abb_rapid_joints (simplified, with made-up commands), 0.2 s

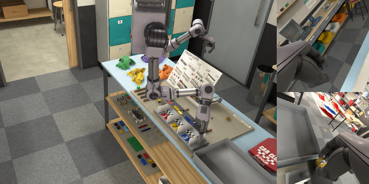R joints -3 -4 102 -42 -105 94, 343 -356 164, 0 -1 -100, -23 -97 1, 23, tips 15 28 124, 22 66 126, 5 65 125, -12 43 56, -28 40 51. L joints 9 18 125 16 -96 10, 478 329 325, 0 0 -100, -100 0 0, 17, tips 15 -31 124, 22 -62 126, 5 -63 125, -11 -40 66, -27 -38 59. Torso joints 783. Base. Camera -69 -1525 1203, 2 82 -57, 100 1 4
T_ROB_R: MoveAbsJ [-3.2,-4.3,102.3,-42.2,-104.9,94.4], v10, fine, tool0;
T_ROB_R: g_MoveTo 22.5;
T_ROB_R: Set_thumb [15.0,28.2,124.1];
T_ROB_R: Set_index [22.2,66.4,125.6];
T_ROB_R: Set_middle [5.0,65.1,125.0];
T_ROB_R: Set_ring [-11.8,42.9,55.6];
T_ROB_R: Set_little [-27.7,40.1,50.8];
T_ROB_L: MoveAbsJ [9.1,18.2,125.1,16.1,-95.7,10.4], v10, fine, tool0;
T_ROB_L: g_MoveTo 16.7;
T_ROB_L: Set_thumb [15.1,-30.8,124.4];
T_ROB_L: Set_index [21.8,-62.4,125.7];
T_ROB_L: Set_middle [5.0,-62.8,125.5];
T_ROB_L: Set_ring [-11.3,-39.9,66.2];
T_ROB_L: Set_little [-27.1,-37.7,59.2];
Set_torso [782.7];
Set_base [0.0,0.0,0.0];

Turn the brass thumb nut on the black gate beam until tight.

T_ROB_R: MoveAbsJ [-6.3,-4.5,105.7,-42.3,-98.3,84.9], v80, fine, tool0;
T_ROB_R: g_MoveTo 23.6;
T_ROB_R: Set_thumb [15.6,28.2,124.0];
T_ROB_R: Set_index [22.2,66.5,125.9];
T_ROB_R: Set_middle [5.0,66.0,124.9];
T_ROB_R: Set_ring [-11.6,42.1,56.2];
T_ROB_R: Set_little [-27.5,40.1,50.8];
T_ROB_L: g_MoveTo 17.1;
T_ROB_L: Set_thumb [15.1,-30.9,124.4];
T_ROB_L: Set_index [21.9,-62.3,125.7];
T_ROB_L: Set_middle [5.0,-63.2,125.6];
T_ROB_L: Set_ring [-11.4,-39.9,65.6];
T_ROB_L: Set_little [-27.1,-37.8,59.1];
